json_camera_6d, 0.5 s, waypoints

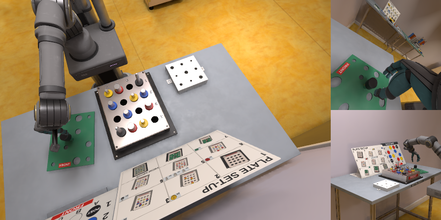R -376 78 572, 1 38 93, -99 -10 6, 43, tips 13 12 105, 17 68 106, 3 67 106. Base. Camera 660, -1 -37 -93
{"arm": {"position": [-0.376, 0.078, 0.572], "rotation": [-0.117, 0.921, -0.371, -0.993, -0.103, 0.057], "gripper": 0.043, "thumb": [0.013, 0.012, 0.105], "index": [0.017, 0.068, 0.106], "middle": [0.003, 0.067, 0.106]}, "base": [0.000, 0.000, 0.000]}

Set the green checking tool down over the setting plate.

{"arm": {"position": [-0.386, 0.088, 0.590], "rotation": [-0.233, 0.903, -0.362, -0.972, -0.211, 0.100], "gripper": 0.044, "thumb": [0.013, 0.011, 0.105], "index": [0.017, 0.068, 0.106], "middle": [0.003, 0.067, 0.106]}, "base": [0.001, -0.001, 0.000]}
